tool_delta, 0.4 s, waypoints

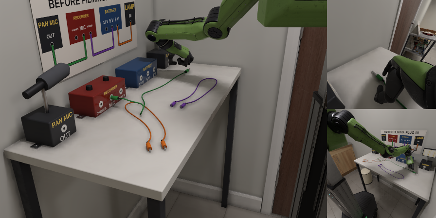R 70 382 1334, 2 91 41, 100 1 -6, 18, tips 17 23 107, 17 70 108, 6 43 75, -10 40 66. Base. Camera 419, -1 41 91, 100 2 0

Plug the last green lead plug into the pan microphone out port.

R503501500500501500501t500500500i500500500m500500500r500500500 B500500500
